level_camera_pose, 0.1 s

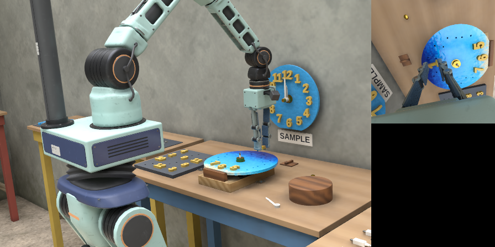R 215 428 1574, -1 100 1, -75 0 -66, 29. Base. Camera 535, -2 21 98, 100 8 0
R554607643499600501425500434029 B500500500

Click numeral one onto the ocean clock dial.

R556610641500600500425500434001
